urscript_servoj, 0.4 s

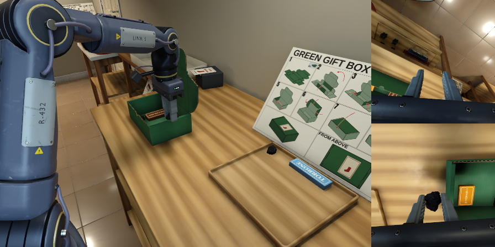R joints -41 39 -49 77 8 75 22, 524 -175 120, 0 -1 -100, 42 91 -1, 29. L joints -47 -8 -21 113 -29 71 32, 356 189 183, 26 0 -97, 1 100 0, 34. Torso joints 379. Base. Camera 11 -584 478, 70 49 -52, 54 -84 -6
servoj([-0.7226, 0.6882, -0.8617, 1.3390, 0.1472, 1.3066, 0.3886]) # right
rq_move(189) # right
servoj([-0.8251, -0.1321, -0.3694, 1.9761, -0.5023, 1.2336, 0.5606]) # left
rq_move(176) # left
set_torso([0.379])
set_base([0.000, 0.000, 0.0000])

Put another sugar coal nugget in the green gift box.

servoj([-0.7969, 0.8705, -0.8109, 1.3017, 0.2470, 1.2328, 0.5830]) # right
rq_move(220) # right
servoj([-0.8248, -0.1324, -0.3700, 1.9775, -0.5020, 1.2317, 0.5602]) # left
set_base([0.000, 0.000, 0.0001])
